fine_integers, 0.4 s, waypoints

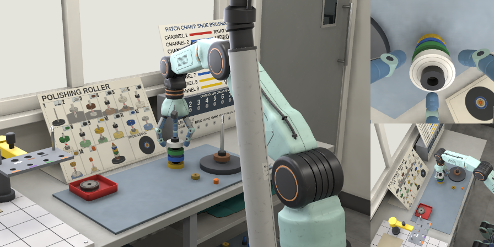R 592 -125 900, -1 0 -100, 94 35 -1, 70, tips 0 -43 146, 37 21 146, -37 21 147. Base. Camera -673 877 1457, 74 -61 -29, -64 -77 0
59239,-12485,90044,-17899,-25726,88,6978,0,-4306,14634,3735,2130,14599,-3689,2133,14651,0,0,0

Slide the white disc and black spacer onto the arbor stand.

59473,-11853,93755,-18189,-26131,570,7024,0,-4363,14638,3817,2207,14602,-3693,2148,14654,5,-5,0
